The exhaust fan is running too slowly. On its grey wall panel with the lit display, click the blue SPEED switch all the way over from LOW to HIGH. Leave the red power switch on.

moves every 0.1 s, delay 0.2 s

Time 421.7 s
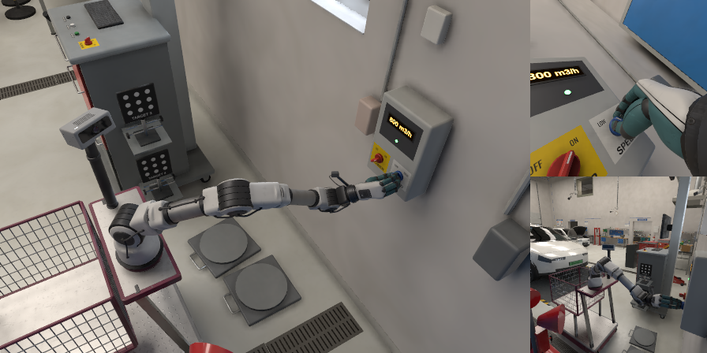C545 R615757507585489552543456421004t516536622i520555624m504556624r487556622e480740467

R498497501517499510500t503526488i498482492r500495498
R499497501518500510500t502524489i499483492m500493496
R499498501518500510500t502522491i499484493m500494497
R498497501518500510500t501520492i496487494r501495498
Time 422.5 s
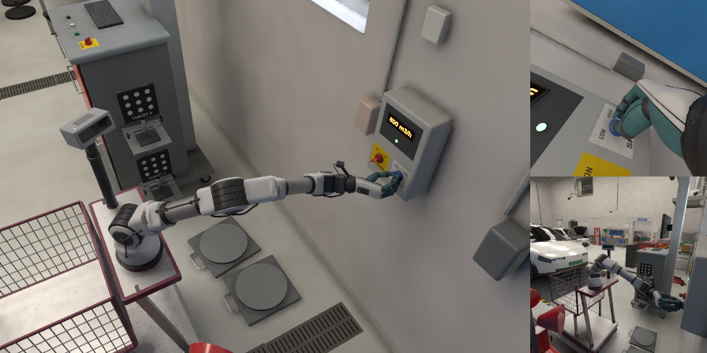C545 R616757506588487546547512413005t515536622i519555625m504556624r487556622e477734465

R498498501518500510500i501487494r501496498
R498498501518500511500e498499496
R498498501518499510500
R499497501518499510500
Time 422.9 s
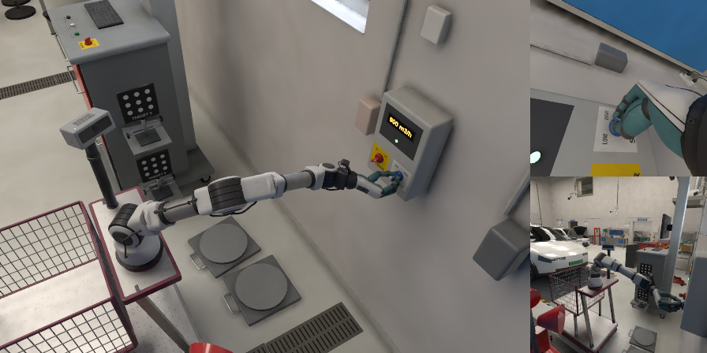C545 R616757505590489543543541420005t515535623i521554625m505556625r488557622e475732463

R499497501518500510500
R498497501518500510500
R498497501517500509500
R498497501514499508500t502519492m500493496r500495498
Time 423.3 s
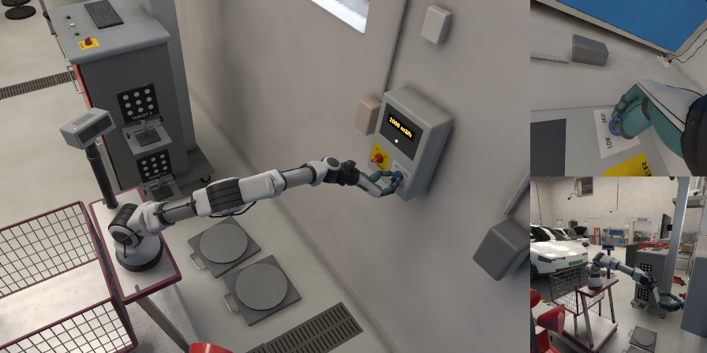C545 R616758505591491540535568436005t516535623i522554625m505556625r488558622e475732461

R498497501509499505500
R498496502505500503500
R498497502502500501500t504524491i497484494m500490496
Rt504525490i497483494m500489496
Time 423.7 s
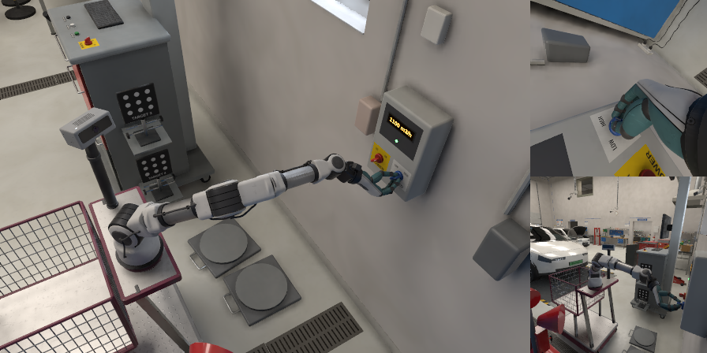C545 R617758505592493539529579446005t515535622i522554624m505557625r487559622e475733460

R498497502i498483493r501493497
R498498501500500500500t505524490
hold
Rm501491495r501495498
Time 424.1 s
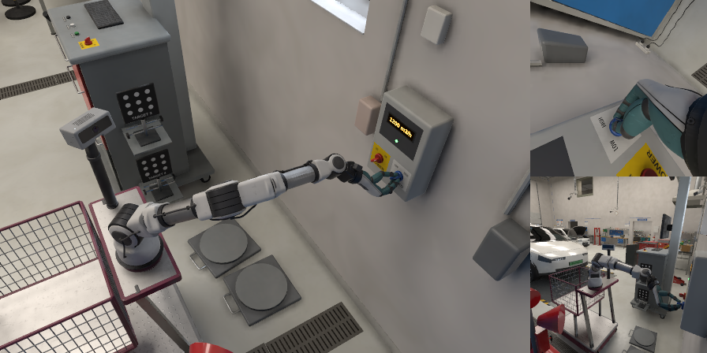C545 R617758504592493539528580447005t514535623i516553625m504556625r487558622e475733460

hold
Rt505522491i503485493m501492496r500496499
R498497502497499498500t502509497i502494498m500497499r500498499
R498496503494499496500t500499500i499501500m499501500r500501500
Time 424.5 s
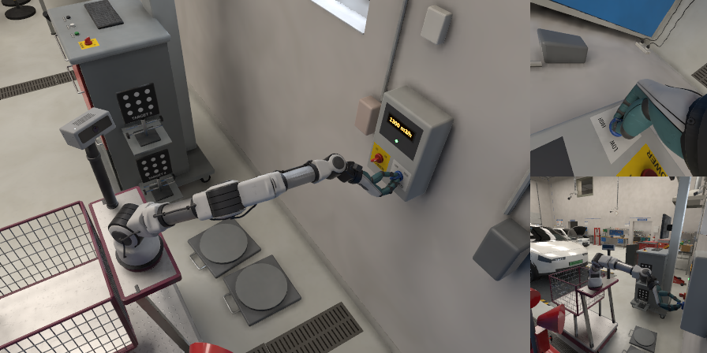C545 R617758504592493539528580447005t514535623i517553625m504556625r488558622e475733460

R498496503492500495500t499497500i499503500m499503500r500503500
R497497503492500495500t499499500i499499500m500499500r500501500
R495497501494500497500t500498500i499500499m500501500r500502500
R492497498t500496500i499502499m500504499r500504500
